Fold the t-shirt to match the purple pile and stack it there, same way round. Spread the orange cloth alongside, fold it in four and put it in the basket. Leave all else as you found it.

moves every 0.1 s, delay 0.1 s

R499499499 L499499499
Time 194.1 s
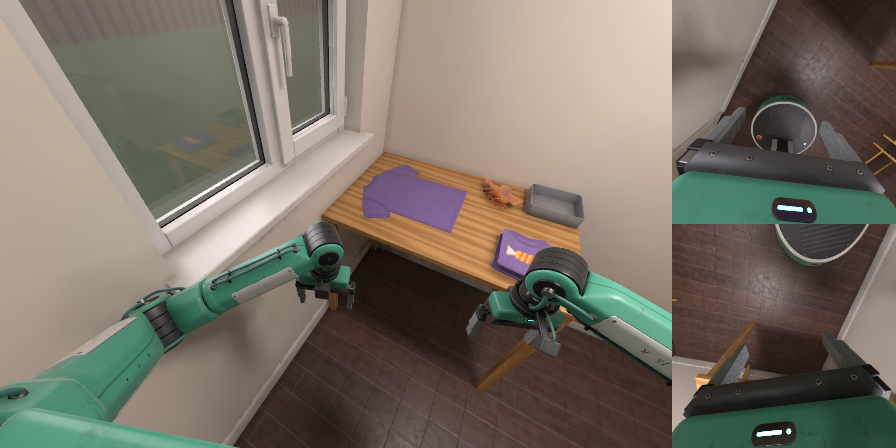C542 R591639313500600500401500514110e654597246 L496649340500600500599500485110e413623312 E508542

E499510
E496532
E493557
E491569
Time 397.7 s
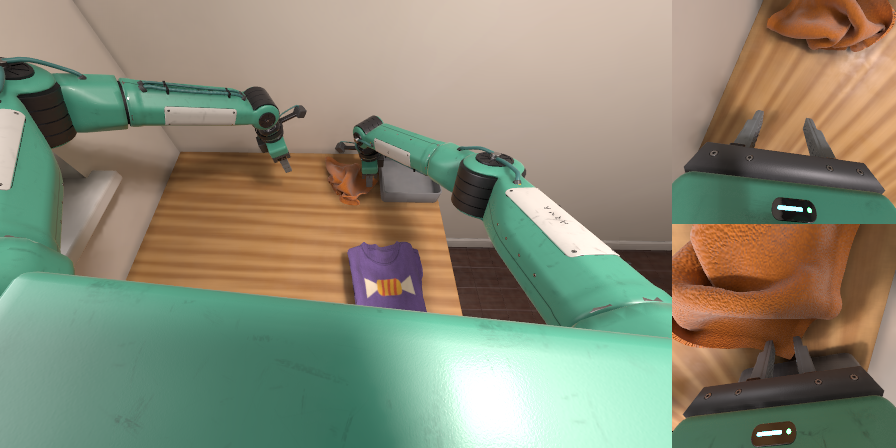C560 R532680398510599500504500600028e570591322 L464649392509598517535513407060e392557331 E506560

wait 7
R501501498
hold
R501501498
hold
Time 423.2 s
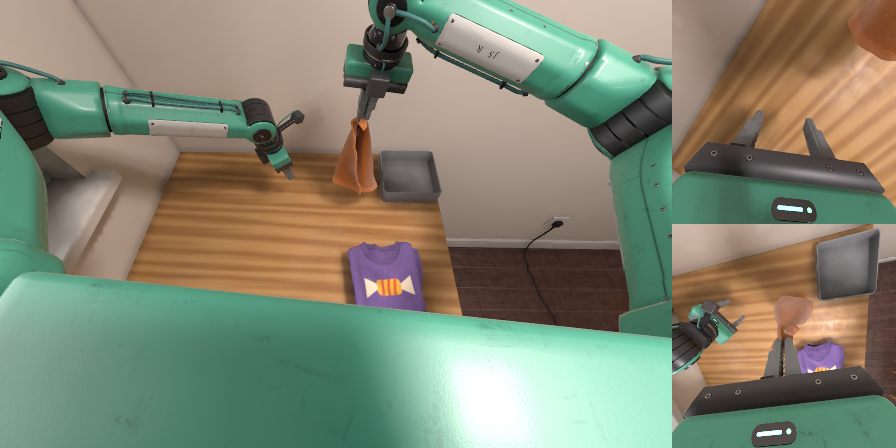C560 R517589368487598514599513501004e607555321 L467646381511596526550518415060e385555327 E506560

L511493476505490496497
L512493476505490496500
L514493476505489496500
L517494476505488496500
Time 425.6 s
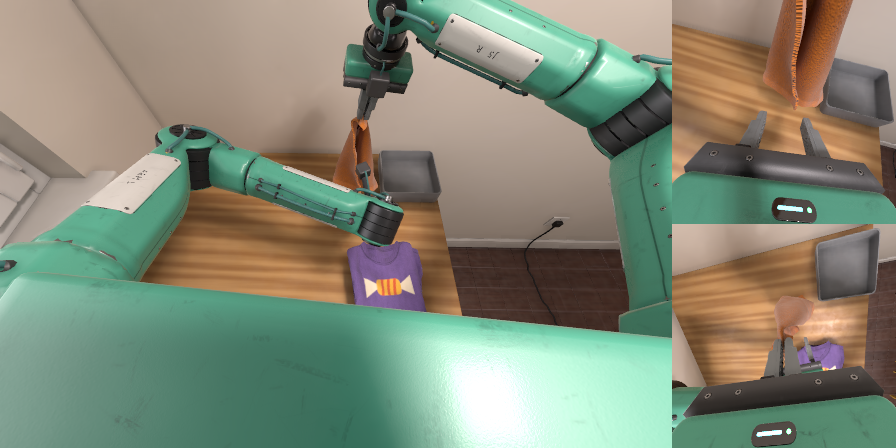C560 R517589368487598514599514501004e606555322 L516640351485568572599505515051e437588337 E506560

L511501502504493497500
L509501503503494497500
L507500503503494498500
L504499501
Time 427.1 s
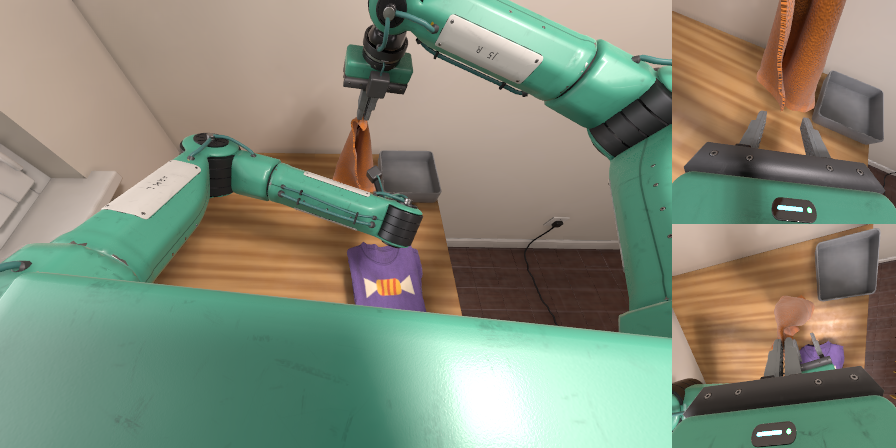C560 R517589368487598514599514501004e606555322 L521640352480564574597500526050e443591335 E506560

L495502503500500500500
L495502503
L495502504
L494502504500500500495
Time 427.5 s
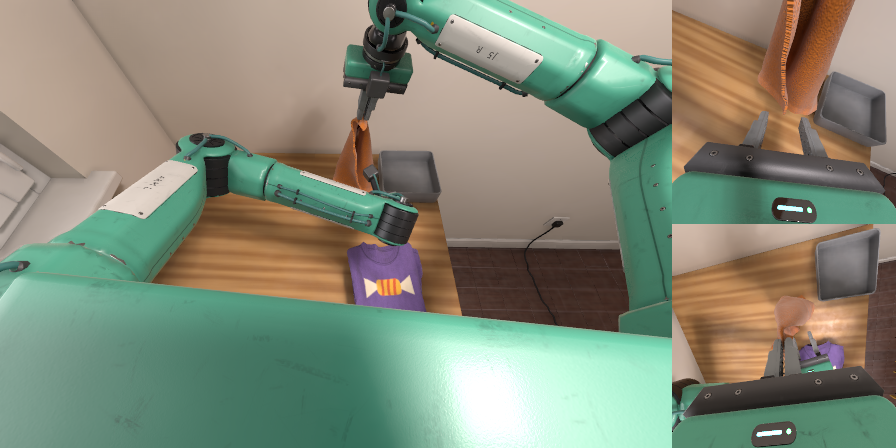C560 R517589368487598514599514501004e606555322 L519641354480564574597500526046e441592335 E506560

L494503505
L494503506500500500497
L495503507
L495502506e495496502
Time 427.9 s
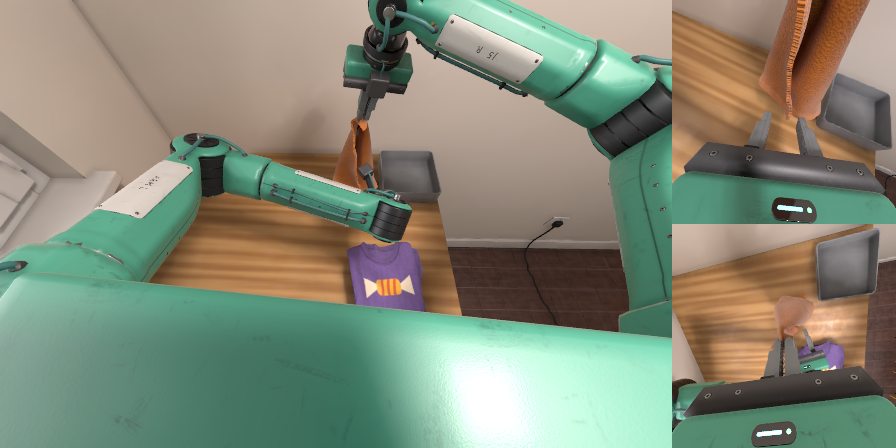C560 R517589368487598514599514501004e606555322 L517643357480565574597500526038e438592335 E506560

L496502506
L496502506500500500496
L496502505
L497502503
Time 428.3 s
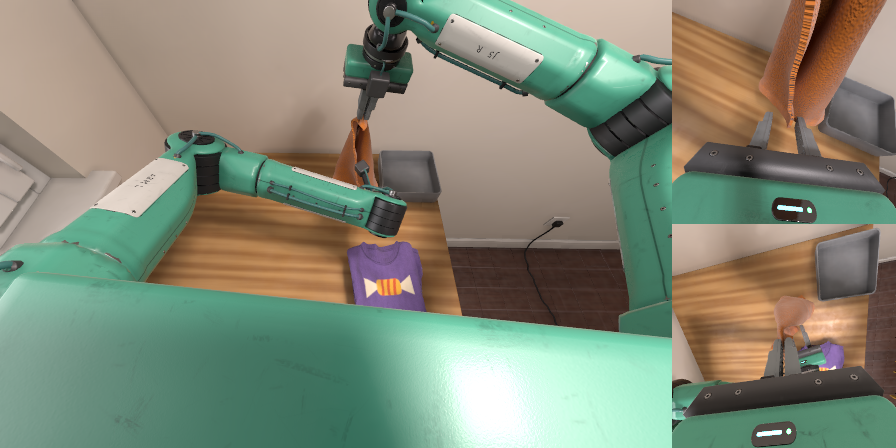C560 R517589368486598514599514501004e606555322 L515644360480565574597500526034e437590336 E506560

L499501501
hold
hold
hold
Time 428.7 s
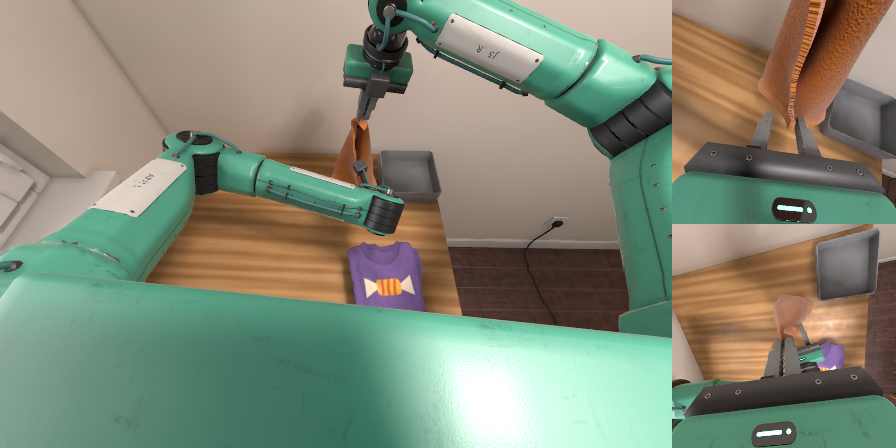C560 R517589368487598514599514501004e606555322 L515645361480565574597500526034e437590336 E506560

hold
hold
hold
hold
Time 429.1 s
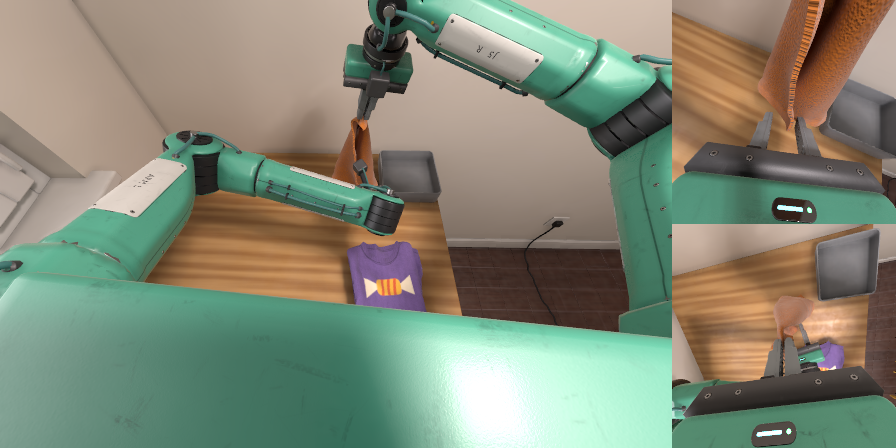C560 R517589368487598514599514501004e606555322 L515645361480565574597500526034e437591336 E506560

hold
hold
hold
hold
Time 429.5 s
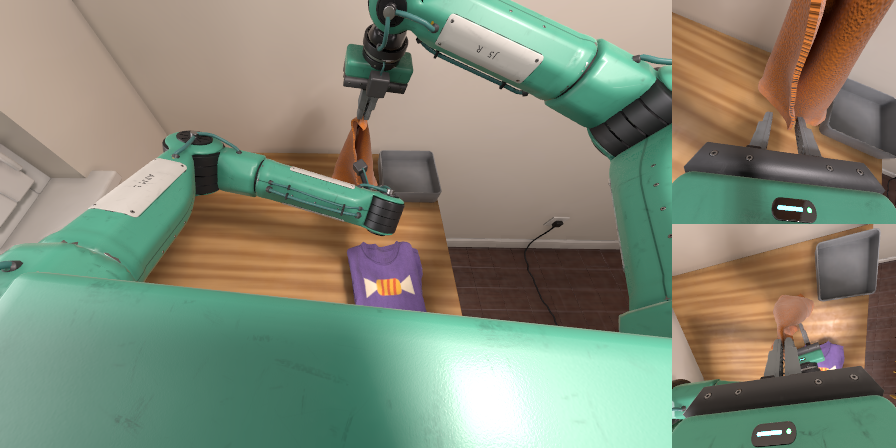C560 R517589368487598514599514501004e606555322 L515645361480565574597500526034e437590336 E506560

hold
L499498500501500499495
L499498501501500499489
L499498502500500500500
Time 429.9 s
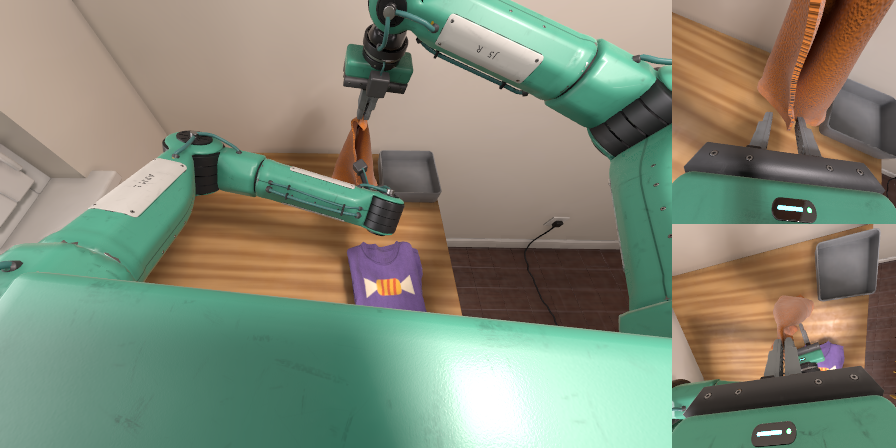C560 R517589368486598514599514501004e606555322 L515645361481564574597499526023e436590336 E506560

L499498502500500500493
L499498501500500500500
L499499501
hold
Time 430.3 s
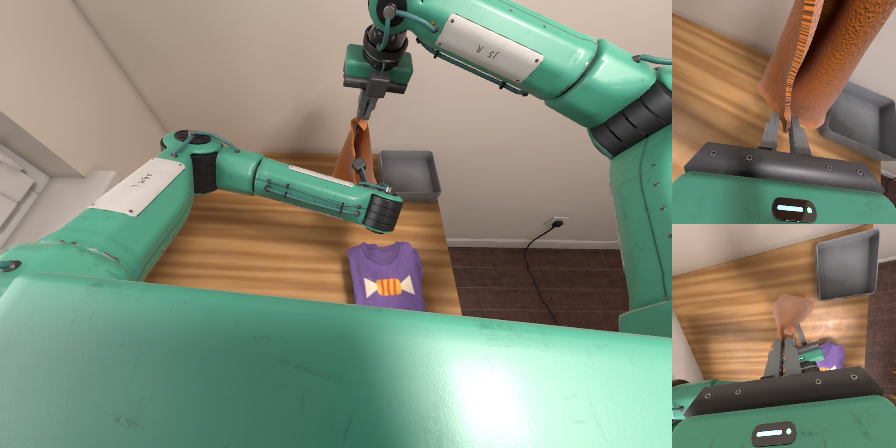C560 R517589368487598514599514501004e606555321 L514644362481564574597499526016e436590336 E506560

hold
L500499499500500500494
hold
L499499499500500500497
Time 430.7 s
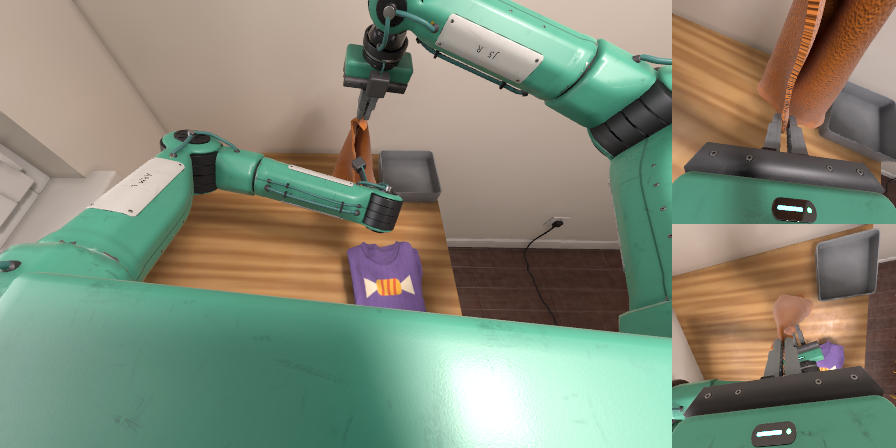C560 R517589368487598514599514501004e606555322 L514644363481564574597500526009e436590336 E506560

hold
L500499499500500500505
hold
hold
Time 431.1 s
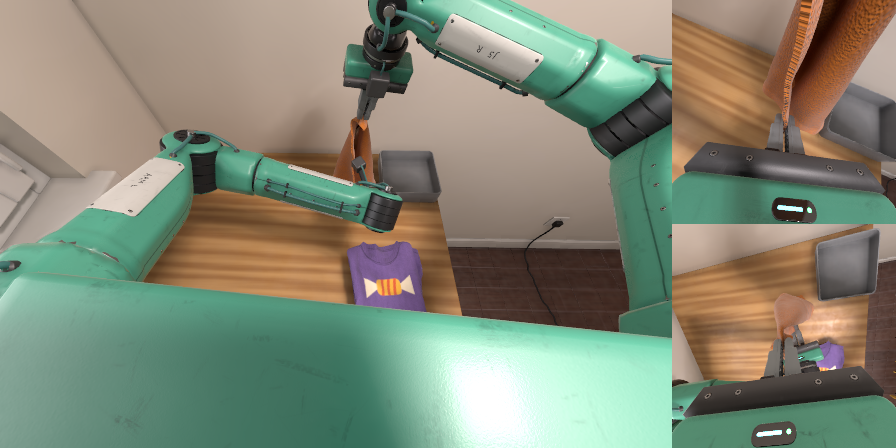C560 R517589368487598514599514501004e606555322 L514644363481565574597500526008e436590336 E506560

L499499499
L499499499500500500495
hold
hold
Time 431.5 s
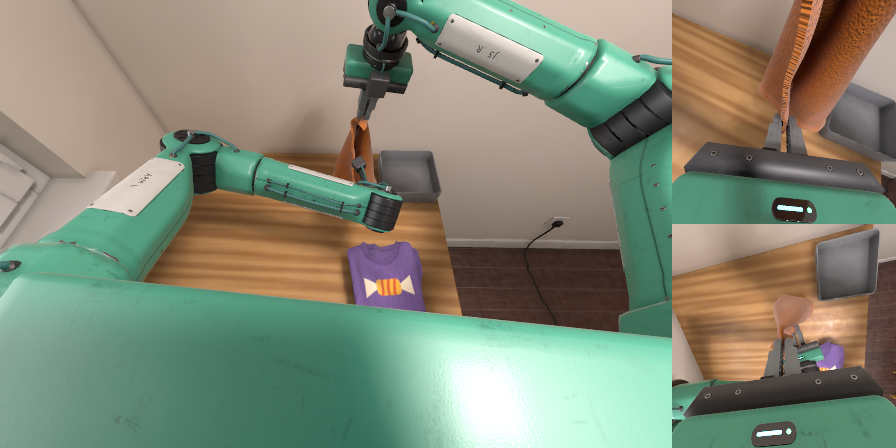C560 R517589368487598514599514501004e606555322 L514644363481565574597500526003e436590336 E506560

hold
hold
hold
hold
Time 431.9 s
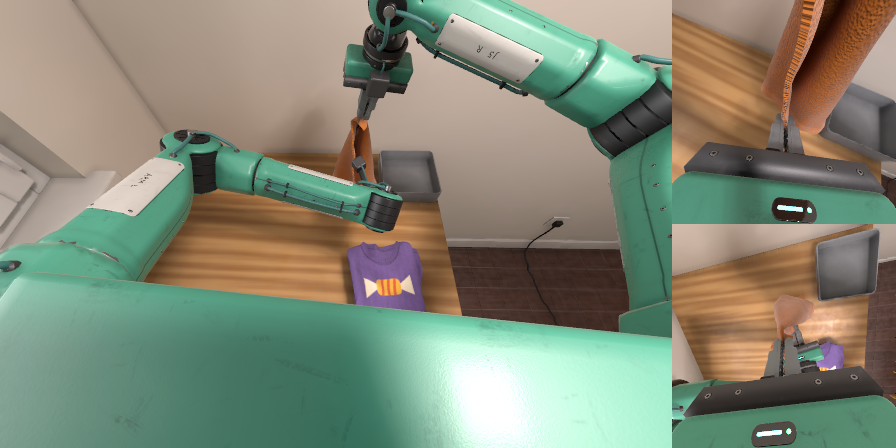C560 R517589368487598514599514501004e606555322 L514644363481565574597500526003e436590336 E506560

hold
hold
hold
hold
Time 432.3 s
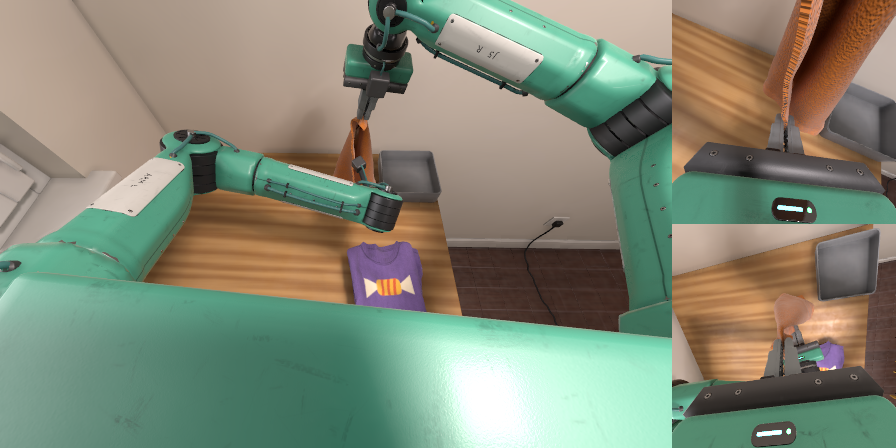C560 R517589368487598514599514501004e606555322 L514644363481565574597500526003e436590336 E506560

hold
hold
hold
hold
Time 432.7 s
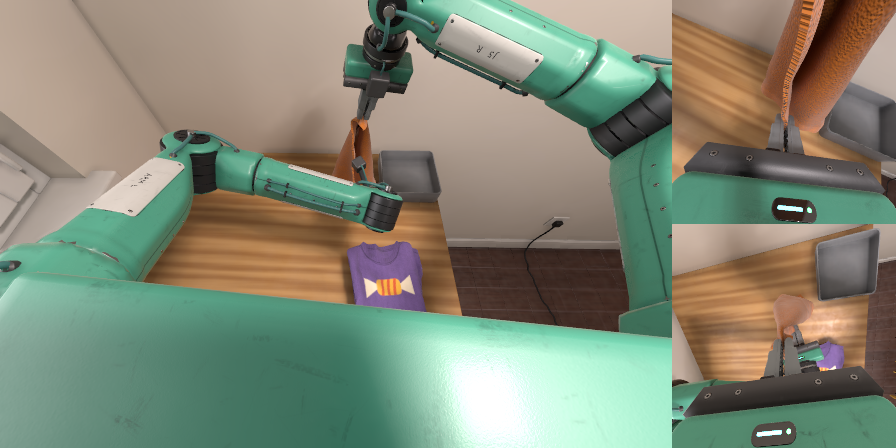C560 R517589368487598514599514501004e606555322 L514644363481565574597500526003e436590336 E506560

hold
hold
R499498499 L500498499
R499494499e498497501 L500494499e501494501
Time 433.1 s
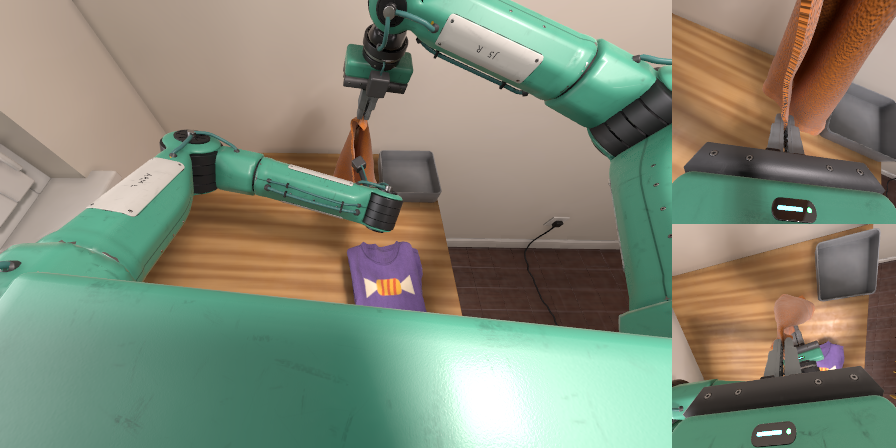C560 R517589368487598514599514501004e606555322 L514644363481565574597500526003e436590336 E506560

R500488499e499490500 L500488499e501487500
R500481499e499482500 L499481499e500481500
R500475498e499478501 L499475498e500478500
R499472498e498477501 L499472498e500477501
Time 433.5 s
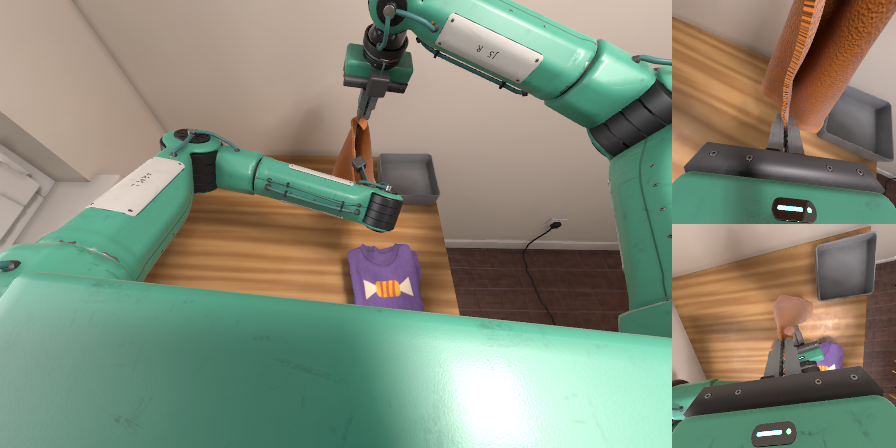C560 R517589368487598514599514501004e606554321 L514644362481565574597500526003e436588336 E506560

R499475499e498479501 L500475499e500478501
R500479499e498481501 L500479500e500481500
R500480499e499481500 L500480500e500481500
R500481498e499482500 L499481499e500481500
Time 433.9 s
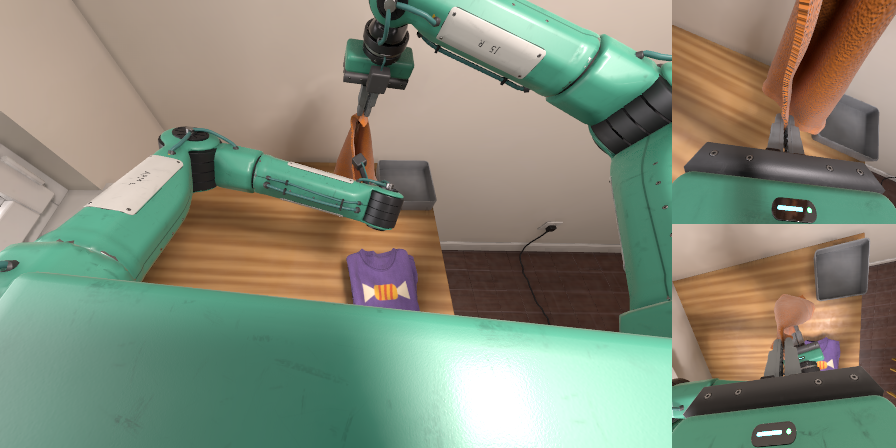C560 R517587368487598514599514501004e606553322 L514642363481565574597500526003e436588336 E506560

R499480498e499482501 L499480498e500481500
R499481498e499483501 L499481498e500482499
R499479499e499481501 L500480499e501480499
R500480499e499480500 L500480499e501479500
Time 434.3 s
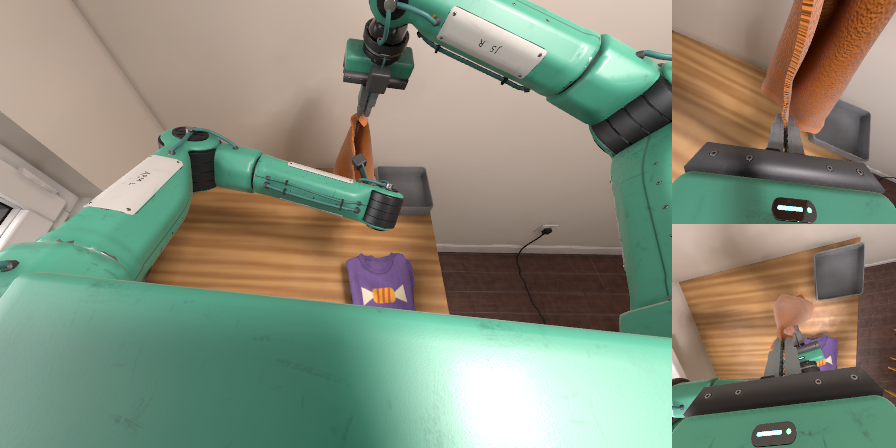C560 R517588368487598514599514501004e606553322 L514643362481565574597500526003e436588336 E506560

R500483499e499482500 L500483499e501481500
R500490499e499490500 L499490499e500488499
hold
hold
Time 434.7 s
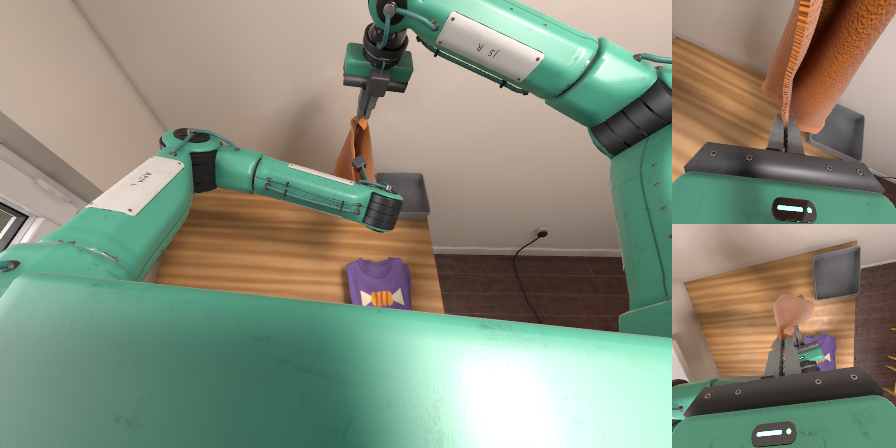C560 R517589368487598514599513501004e606555322 L514644362481565574597500526003e436590336 E506560

hold
hold
hold
hold
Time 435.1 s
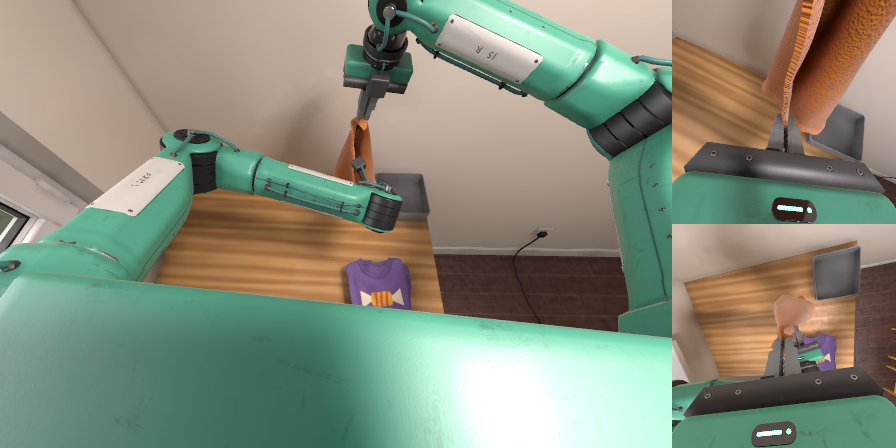C560 R517589368487598514599514500004e606555321 L514644362481565574597500526003e436590336 E506560

hold
hold
L500499499
hold
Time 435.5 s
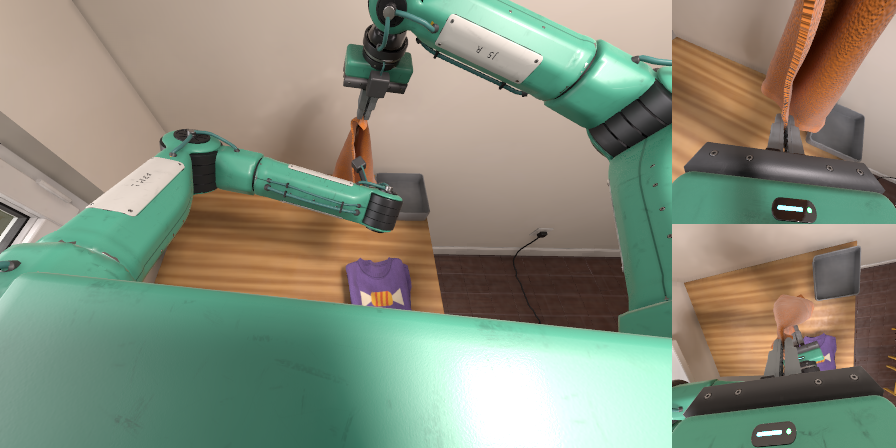C560 R517589368487598514599514501004e606555321 L514644362481565574597500526003e436590336 E506560

R499500498500500500500 L498499499500501501500
R499501499500499500500 L493499500499503502500
R499503500500498500500 L489500501498505503500
R498504501501498500500 L487501501497506503500
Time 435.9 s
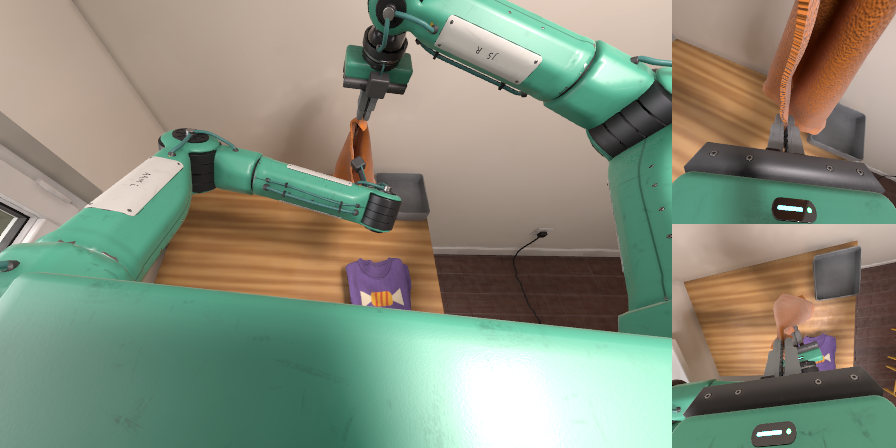C560 R517590368486598514599514502004e606556321 L513644363482565574597502523003e433589336 E506560

R498504501501497500500 L487501501497506504500
R499504501501497499500 L487500502497507504500
R499504501501497499500 L486500502497508504500e483488502
R499505501501496500500 L485500502496508505500
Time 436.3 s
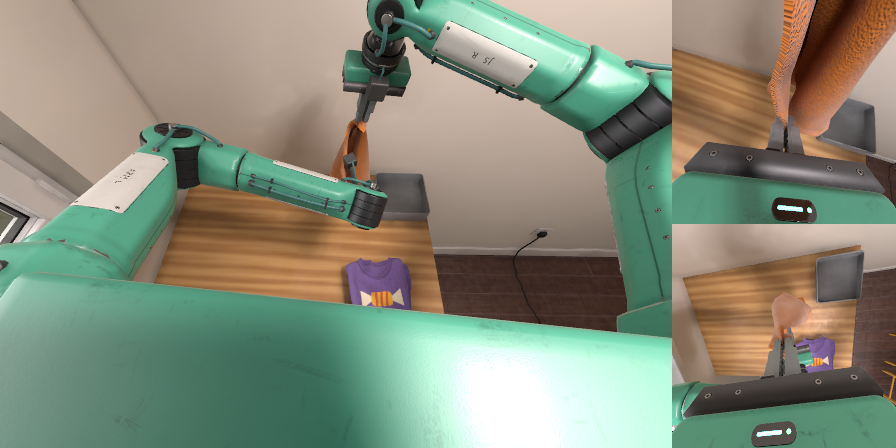C560 R516592369487598514599513506004e605557322 L507645364485567572599508513003e426585337 E506560

R499506501500496500500 L484501502496508505500
R499506501500496500500 L483501503496508505500
R498506502501496500500 L483500503496509505500
R498507502501496499500 L482500503495510506500
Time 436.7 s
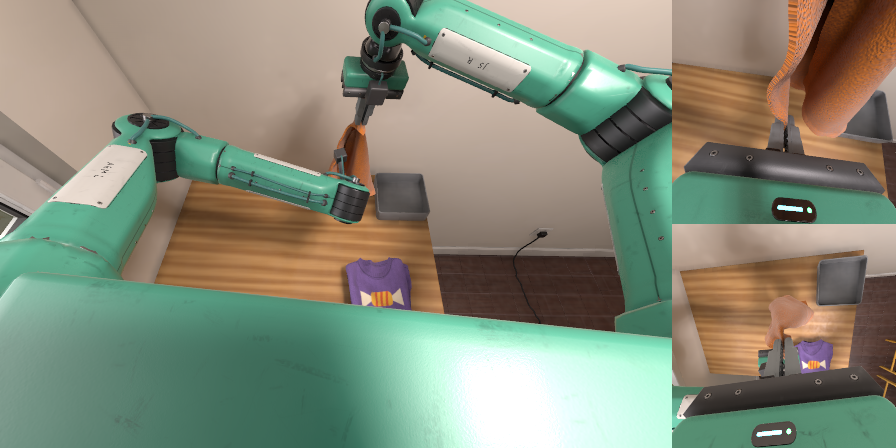C560 R516595370486598514598513513004e605558322 L500646365489571570599516500003e417580336 E506560

R498508502501495499500 L482500503495510506500e480484499
R497509502501495500500 L481499503496510506500e481482499
R497510501501495500500 L481500503495511506500
R497510501501495500500 L481499504495511507500
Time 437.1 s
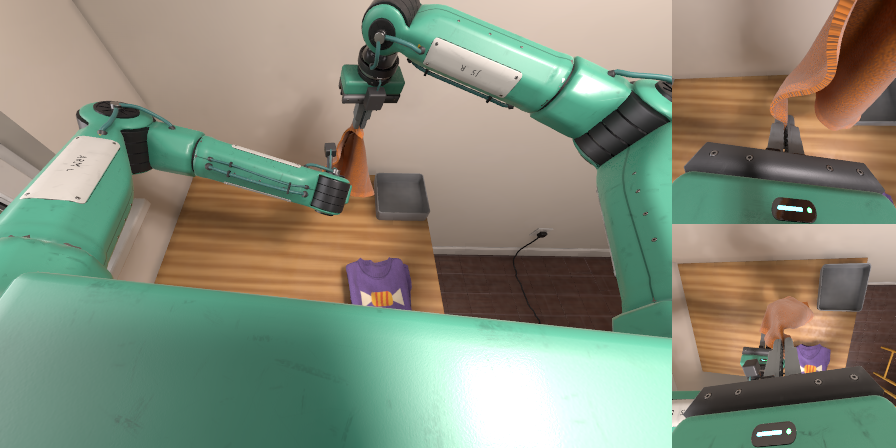C560 R515599372486598514597512519004e604561322 L492646367493575566596524483003e408574336 E506560

R497509502501494500500 L481499504495511507500
R497510503501494499500 L480499504495511507500
R497511502501494499500 L480498504495511507500
R496512502502494500500 L480498504494512507500
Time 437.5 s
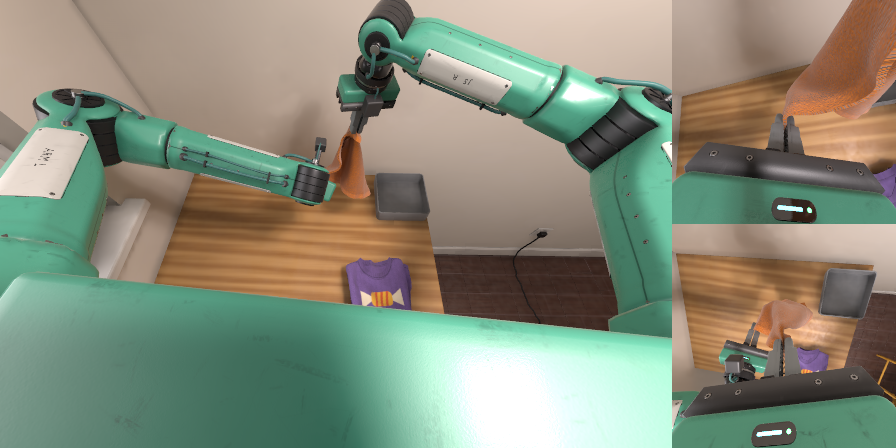C560 R514604373485598514596510527004e603563322 L484646369496579561589531466003e400567333 E506560

R496512502502495500500 L481498504494512507500e484483495
R496512502501495499500 L481497504495512507500e486483495
R496512502501494499500 L481497504495512507500e487483495
R496512502501494500500 L481497504494512507500e489485495
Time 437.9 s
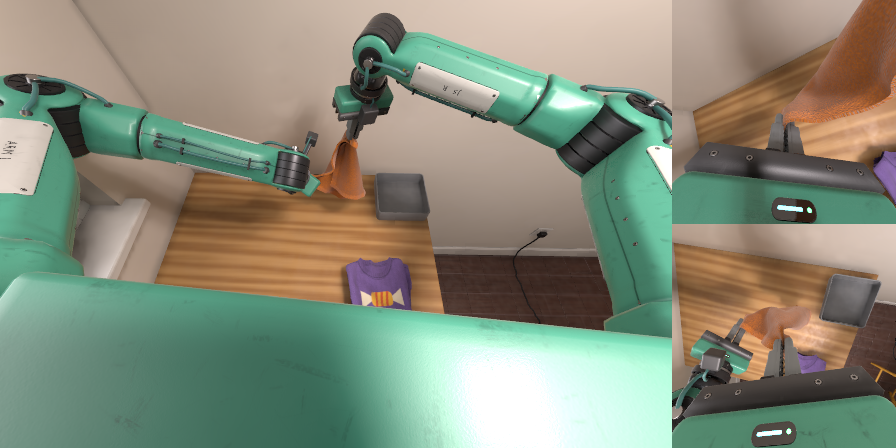C560 R512610375485598514593509535004e601565323 L476646371498583555577536448003e393560331 E506560

R495513502501494500500 L481497504494511507500e489484495
R495513502501494500500 L482496504495511507500
R495513502501494500500 L483497504495512508500
R495513502501495499500 L484497504495512507500
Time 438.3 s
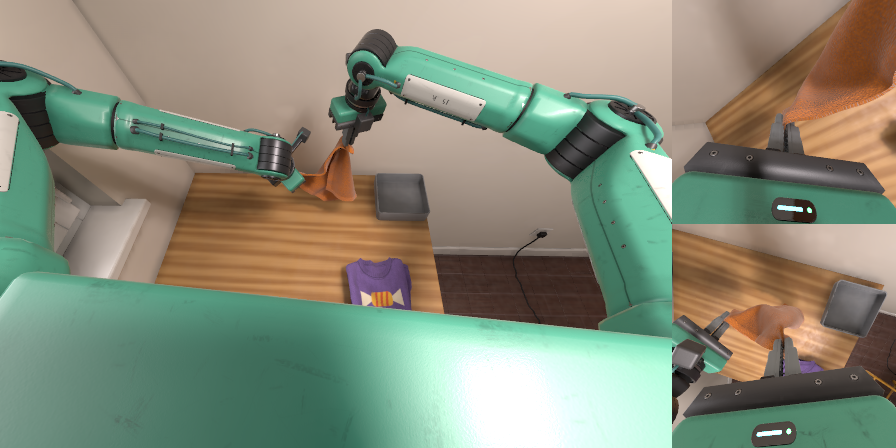C560 R510616376484598514590509543004e599568323 L467645374498588548563539433003e388554328 E506560

R495513502502495499500 L484496504495511507500
R494513502502494500500 L484496504495511507500
R494513501501494500500 L485495504495511507500
R494512502501495500500 L486495503495511507500
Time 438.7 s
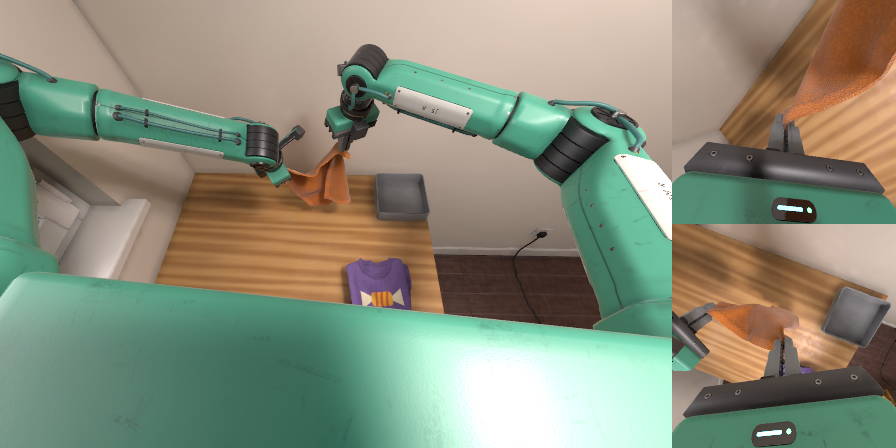C560 R507622378484598514586507550004e596571323 L461644376497591542546538420003e385549326 E506560

R494512502501495500500 L487495503495510507500
R494512501501495499500 L487496503495510506500
R494512501501496499500 L488496503496510506500
R494511501501496500500 L489496503496509506500e503491501
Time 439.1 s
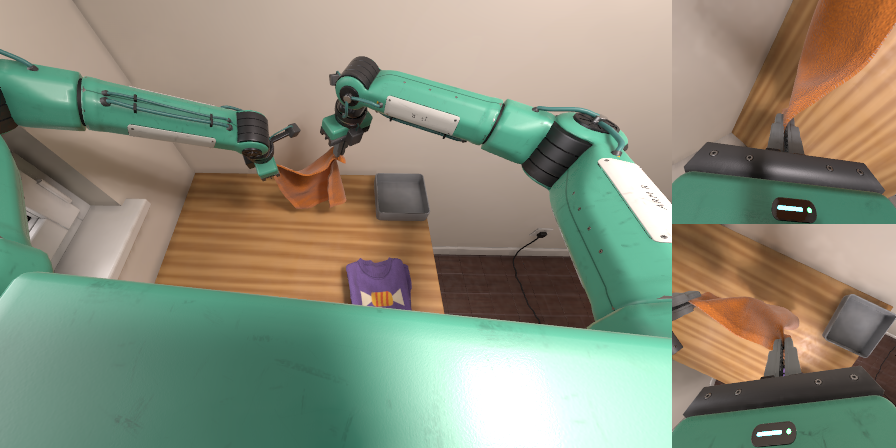C560 R504628379484598514582505556004e592573324 L454643378494593535530535411003e383545325 E506560

R494511501501495500500 L490495503496508505500e501493500
R495510501501495500500 L491495503496508505500e498504499
R495509500501496500500 L491495503496508505500e496507498
R495510500501497500500 L491497502497508505500
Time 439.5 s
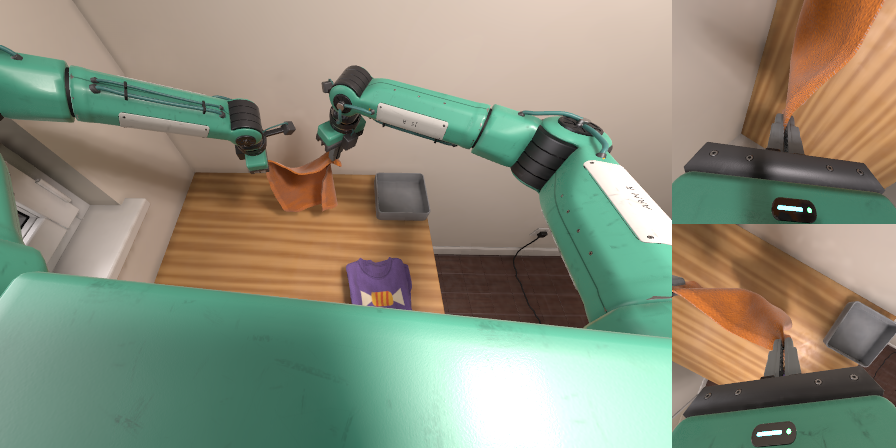C560 R501633380483598514579505562004e590576324 L450641380491595531516532406003e382545324 E506560

R495509500501497500500 L492497501497507504500
R496507501501497500500 L493496501497507504500
R497507500500497500500 L494496501497506504500
R497506500500497500500 L494496502498505504500
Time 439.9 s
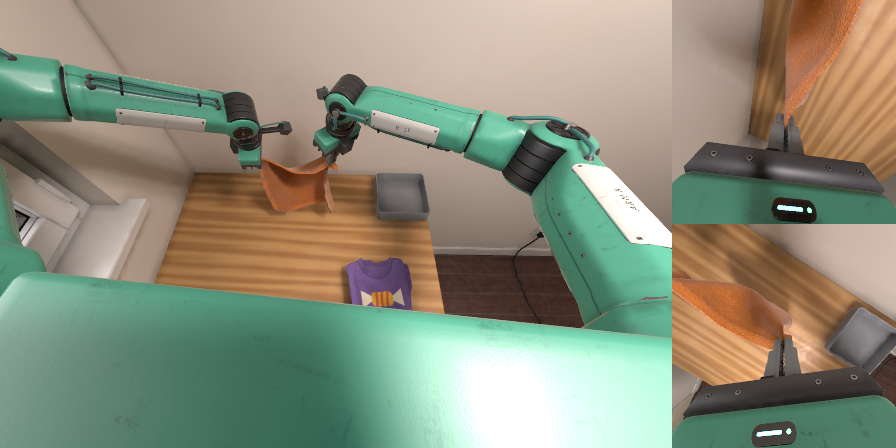C560 R499637381483597514576504565004e587577324 L446640381489596527503528404003e382543324 E506560

R497504500501497500500 L496497501498504503500
hold
hold
R501499498500500500500
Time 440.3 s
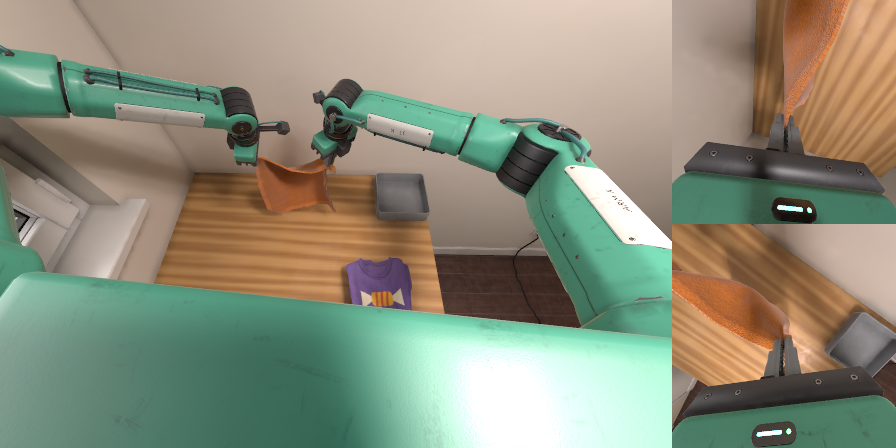C560 R497639381482597514574504567004e586578324 L445639382487596525498525403003e382543324 E506560

hold
hold
hold
R502499498 L502498498
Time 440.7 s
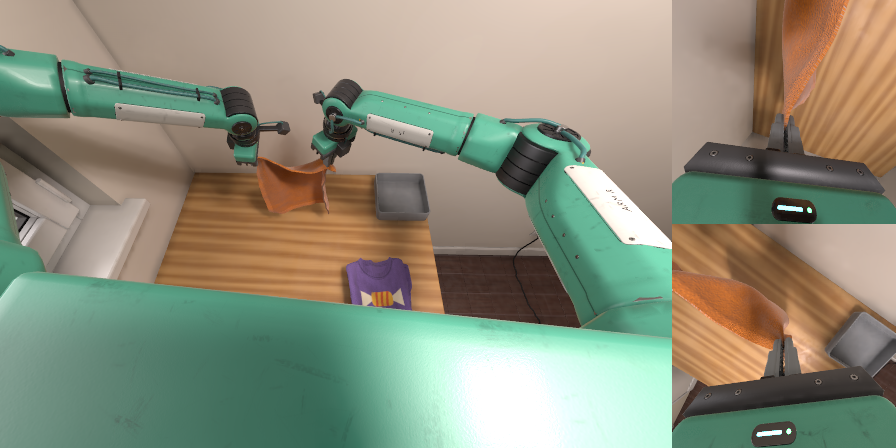C560 R497639381483597514574504567004e586578324 L445639382487596525498525403003e382543324 E506560

hold
hold
hold
L501499499
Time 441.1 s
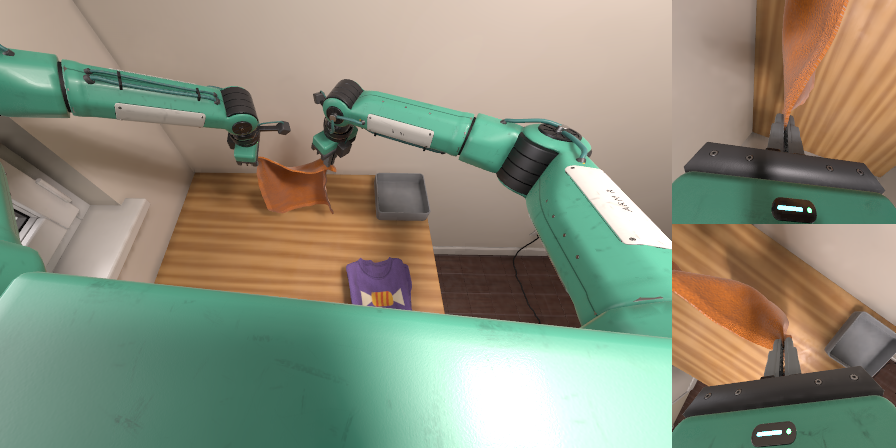C560 R498639381483597514574504567004e586578324 L445639381487596525499525403003e382542324 E506560

hold
hold
hold
hold
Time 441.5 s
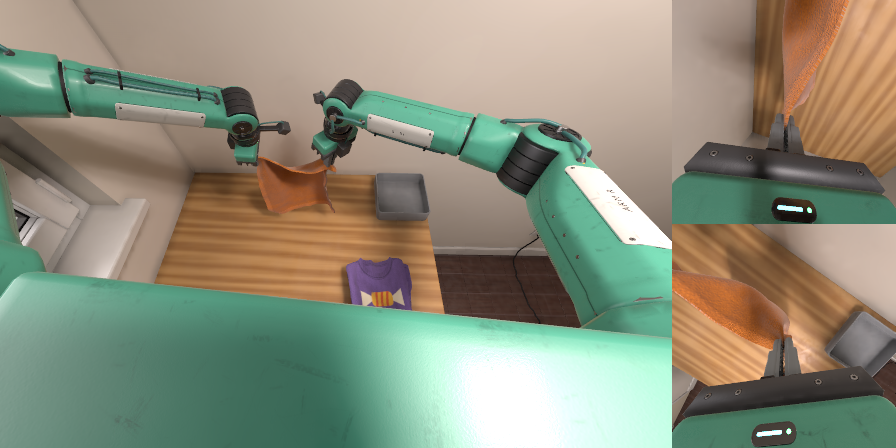C560 R498639381483597514574504567004e586578324 L445639381487596525499525403003e382543324 E506560

hold
hold
hold
hold
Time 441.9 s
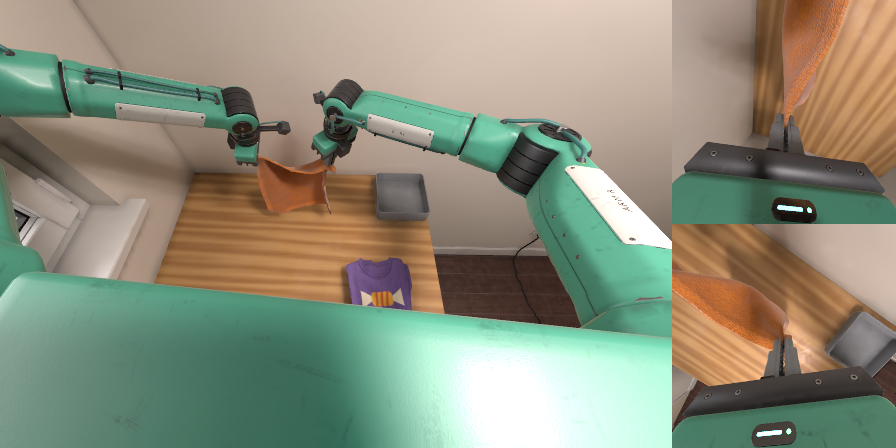C560 R498639381483597514574504567004e586578324 L445639381487596525499525403003e382543324 E506560

hold
hold
hold
hold
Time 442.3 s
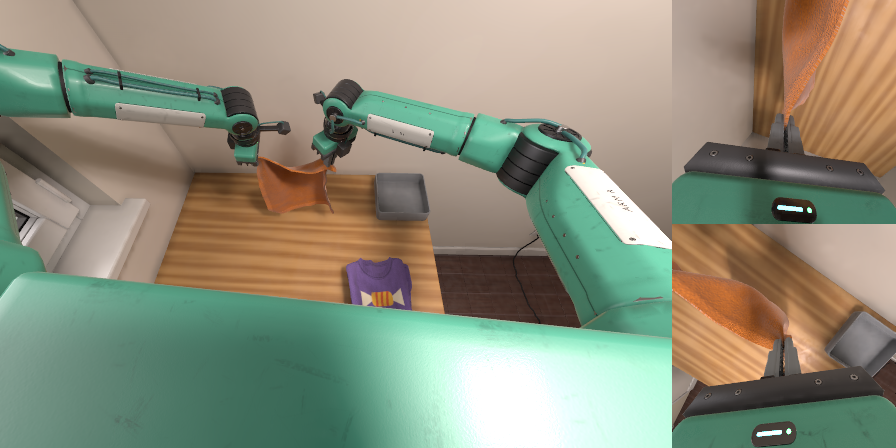C560 R498639381483597514574504567004e586578324 L445639381487596525499525403003e382543324 E506560

hold
hold
hold
hold
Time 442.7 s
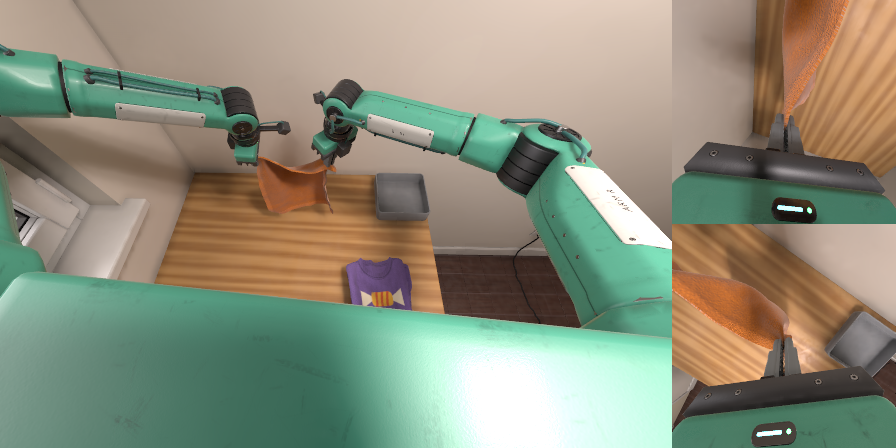C560 R498639381483597514574504567004e586578324 L445639381487596525499525403003e382543324 E506560

hold
hold
R501500500500497499500 L501500500
R501501501501493499500 L501500501501501500500
R501501501502491499500 L500501501
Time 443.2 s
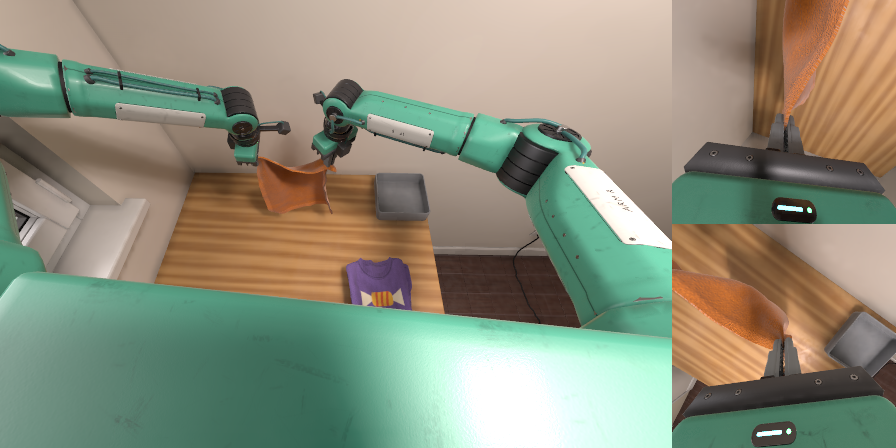C560 R498639382483598514572503569004e586578325 L445639382487596525498526403003e383543324 E506560

R502502502502490499500 L500501502
R502502502502489498500 L500501502501500500500
R502503503502487498500 L500502503
R502503504503486498500 L500503503501500501500
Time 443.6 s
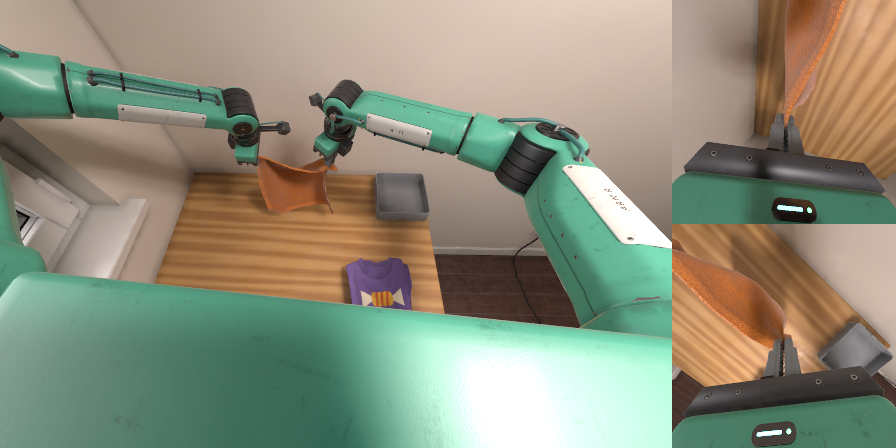C560 R498641383483598514561499579004e585578325 L445640383487595527498527404003e383544324 E506560

R501503504503486498500 L500502503
R502503503503486498500 L500502503501501500500
R502503503503485498500 L500502504502501500500
R502503503503485498500 L500502504
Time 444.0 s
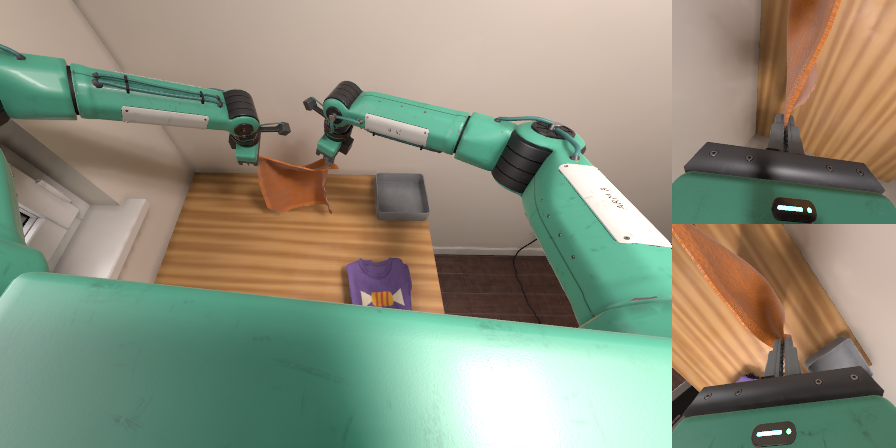C560 R498643385483598514543494590004e584577325 L444642385487595528497528404003e383545325 E506560

R501503504502486498500 L500502503
R502503504502486499500 L500502503501500500500
R502503503503487499500 L500502503
R502503502503488498500 L500502503
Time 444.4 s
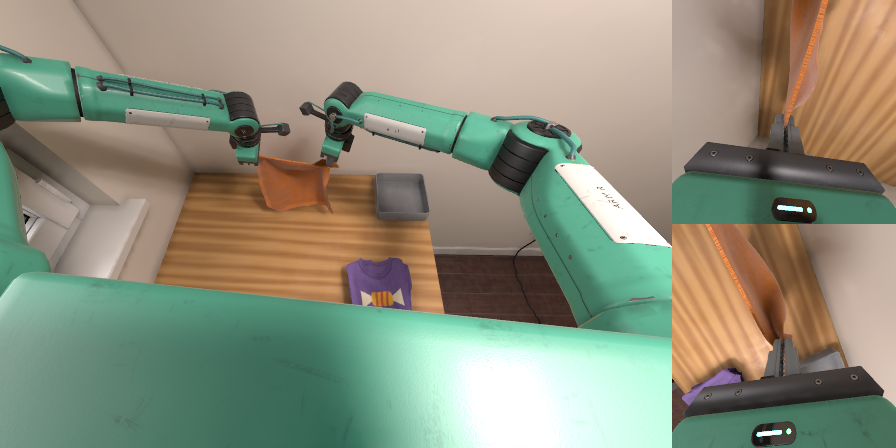C560 R498644387483598514522490597004e583577325 L444643387487595530498530404003e384546325 E506560

R501502502502489498500 L501501502501501501500
R501501502501491499500 L500501501
R502501501501493499500 L500501501501500500500
R502500500501495499500
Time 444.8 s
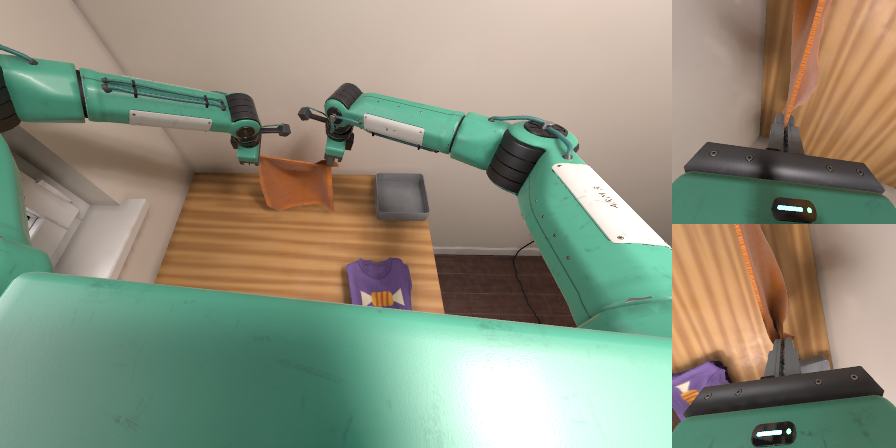C560 R499646389483598514508488599004e582577325 L443644389486594530497530405003e385546326 E506560

R501499499
hold
hold
hold
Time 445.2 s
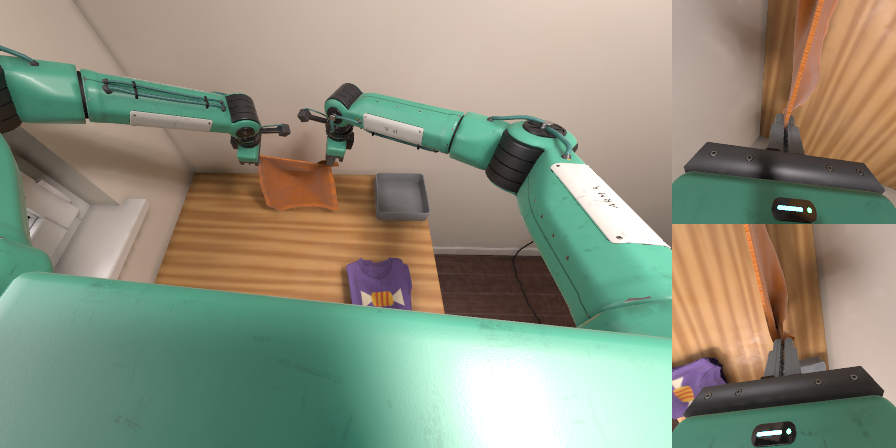C560 R499646389483598514505487599004e581577325 L443645389487594531497531405003e385546326 E506560

hold
hold
hold
hold
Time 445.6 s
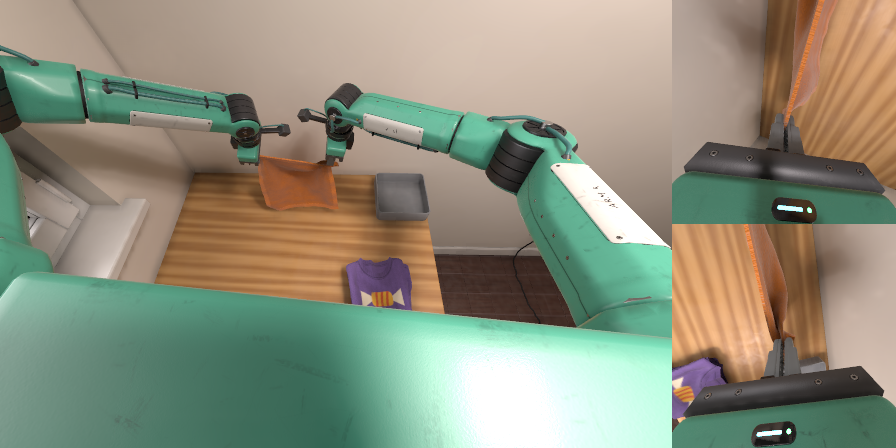C560 R499646389483598514505487599004e581577325 L443645389487594531497531405003e385546326 E506560

hold
hold
hold
hold
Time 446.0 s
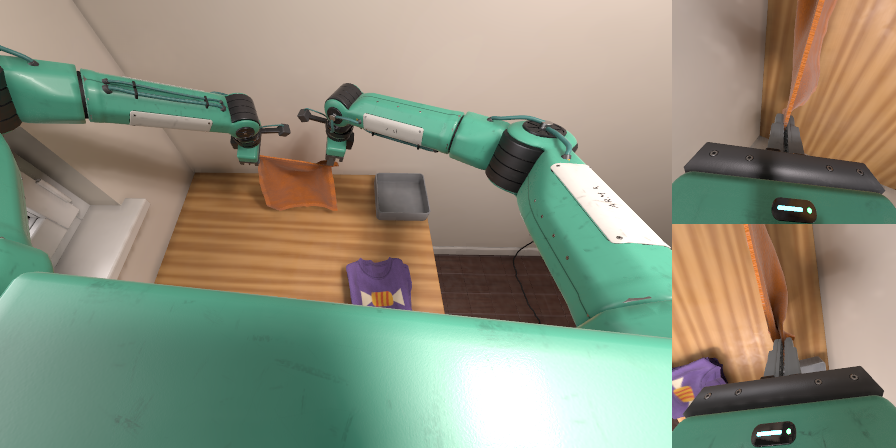C560 R499646389483598514505487599004e581577325 L443645389487594531497531405003e385546326 E506560

hold
hold
hold
hold
